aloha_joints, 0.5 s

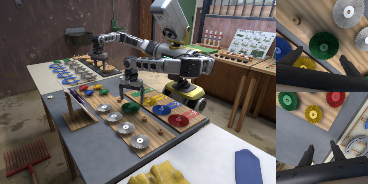R joints 131 72 -123 104 -77 93 -11, 401 -381 120, 0 0 -100, 64 -77 0, 48. L joints 104 22 -100 97 -78 84 -77, 427 49 74, 0 0 -100, 50 -86 -1, 110. Torso joints 312. Base. Camera 893 721 537, -54 -71 -45, -80 60 0
[1.816, 0.388, -1.751, 1.696, -1.353, 1.464, -1.340, 1.00, 2.284, 1.259, -2.148, 1.809, -1.346, 1.627, -0.201, 0.44, 0.312, 0.000, 0.000, 0.000]

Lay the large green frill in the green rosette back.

[1.798, 0.381, -1.761, 1.668, -1.373, 1.451, -1.361, 1.00, 2.283, 1.259, -2.148, 1.808, -1.346, 1.627, -0.201, 0.44, 0.312, 0.000, 0.000, 0.000]
